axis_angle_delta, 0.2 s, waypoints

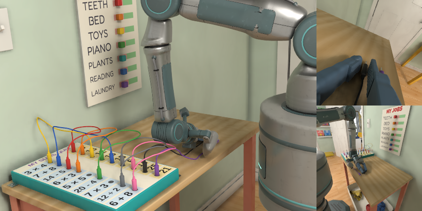R 344 -266 19, -36 -85 -38, -93 35 9, 18. Base. Camera 187 1064 535, 23 -93 -29, -97 -22 -5

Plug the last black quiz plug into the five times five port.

position: 0.0 0.0 0.0; rotation: 0.77 0.64 -0.01 0.1; gripper: 0.0
base: 0.1 0.0 0.0
